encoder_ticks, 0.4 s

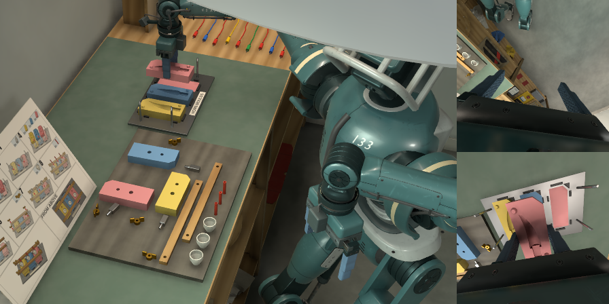R joints 84 103 -84 79 -88 90 16, 269 -674 128, 1 1 -100, -64 -77 -1, 56. L joints -10 129 39 117 -45 92 -135, 323 262 345, 0 0 -100, 0 100 0, 110. Torso joints 404. Base. Camera 879 947 1336, -34 -67 -66, -91 42 4
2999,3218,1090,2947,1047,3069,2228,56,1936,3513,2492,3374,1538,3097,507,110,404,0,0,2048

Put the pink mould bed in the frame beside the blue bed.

2959,3211,1001,2768,1109,2963,2047,46,1936,3513,2492,3373,1538,3098,506,110,403,0,0,2048
